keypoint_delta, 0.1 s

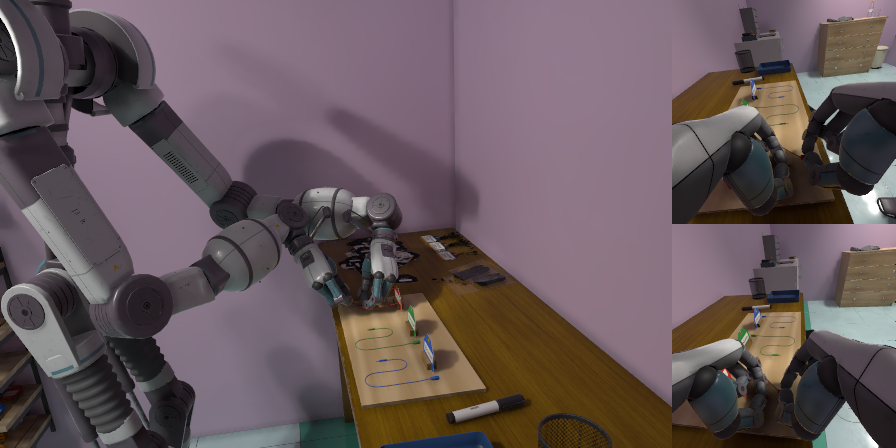R -11 504 1029, 57 82 0, -5 4 -100, 0, tips 24 46 133, 28 67 136, 9 56 79. L 30 523 1036, -40 91 -12, -32 -1 95, 0, tips 25 -48 133, 28 -65 136, 9 -56 79. Base. Camera 535, -2 28 96, 100 8 0

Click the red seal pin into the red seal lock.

R498510502500501500500501500t500504498i500495498m500500500 L500501494499500509496500508t500497499i501504498m500500500 B500500500
